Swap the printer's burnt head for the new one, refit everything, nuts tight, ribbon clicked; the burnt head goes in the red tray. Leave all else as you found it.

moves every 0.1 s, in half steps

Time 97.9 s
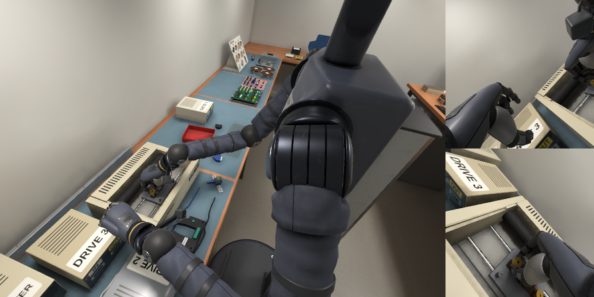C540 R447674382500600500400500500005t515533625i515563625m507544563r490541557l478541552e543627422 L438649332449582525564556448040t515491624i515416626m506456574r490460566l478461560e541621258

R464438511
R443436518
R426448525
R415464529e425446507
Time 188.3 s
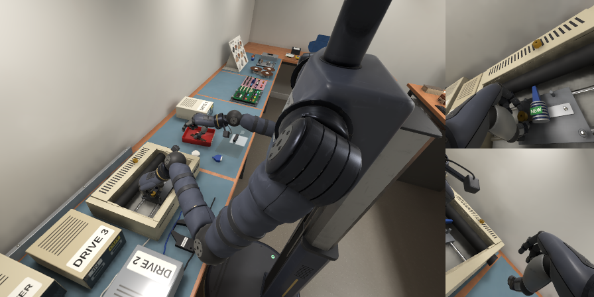C540 R477649449444582511417444498032t515515624i515579625m506543574r490541566l479539559e602629433 L447679382500600500600500500014t516474624i516436625m507455567r490459560l479459554e508630309

Lt501489499i501511498r500500501l500500501
Lt501483497i502517496
Lt498483496i503518495r500500501
Lt497483495i503517494m500500501
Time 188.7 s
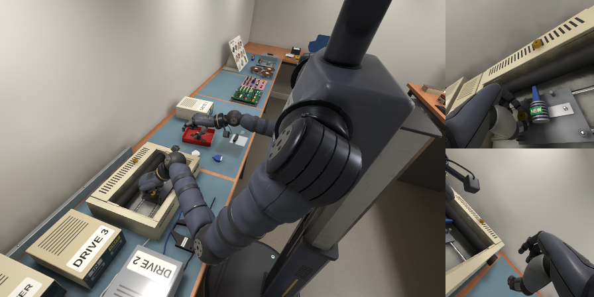C540 R477649449444582511417444498032t515515624i515579625m506543574r490541566l479539559e602629433 L447679382500600500600500500007t516470625i516441626m507455569r490459561l478459555e508630309

hold
Lt498482495i503517493
Ll500500501
Lt500480495i503517493
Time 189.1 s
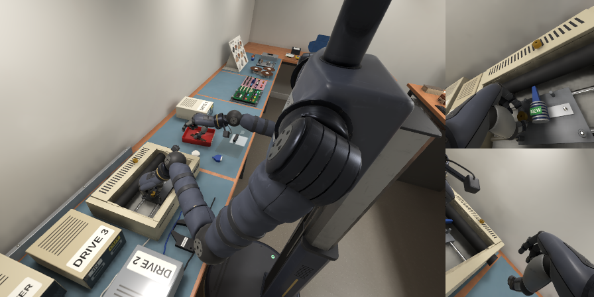C540 R477649449444582511417444498032t515514624i515579625m506543574r490541566l479539559e602629433 L447679383500600500600500500007t511470625i518442626m507455569r490459562l478459555e508630309

Lt501480496i502517494
Lt502479496i502517494
Li500517494r500500501
Lt496495500i503503500
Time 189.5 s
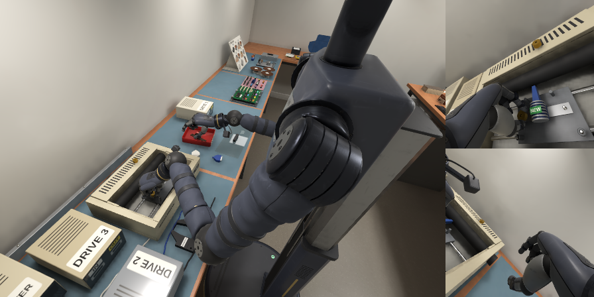C540 R477649449444582511417444498032t515514624i515579625m506543574r490541566l479539559e602629433 L447678382500600500600500501003t507468625i525445625m507455569r490459562l478459556e508630309

Lt496499500i503499501
Lt495501500i504497501
Lt498502499i502496500
Lt503505499i497494499
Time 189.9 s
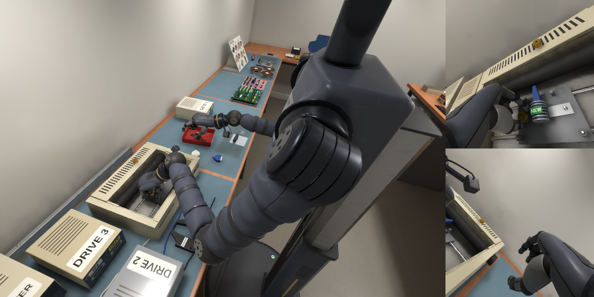C540 R477649449444582511417444498032t515515624i515579625m506543574r490541566l479539559e602629433 L447679382500600500600500501002t500467625i530445626m507455569r490459563l478459556e508630309

Lt511507500i491492500
Lt514507500i488493500
Lt511502500i490498500
Lt506494498i495506498
